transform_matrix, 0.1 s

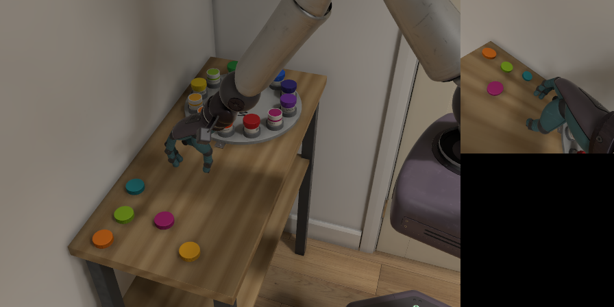R 568 164 90, 0 0 -100, 99 17 0, 53, tips 14 12 124, 24 80 125, 6 81 125, -10 40 66, -22 39 59. Base. Camera 11 785 848, 44 -60 -66, -83 -56 -4
matrix: -0.168 0.986 0.001 0.568 0.986 0.168 0.001 0.164 0.001 0.001 -1.000 0.090; gripper: 0.053; thumb: 0.014 0.012 0.124; index: 0.024 0.080 0.125; middle: 0.006 0.081 0.125; ring: -0.010 0.040 0.066; little: -0.022 0.039 0.059
base: 0.000 0.000 0.000

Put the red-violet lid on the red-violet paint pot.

matrix: -0.170 0.985 0.002 0.569 0.985 0.170 0.002 0.227 0.001 0.002 -1.000 0.084; thumb: 0.015 0.012 0.124; little: -0.021 0.040 0.060
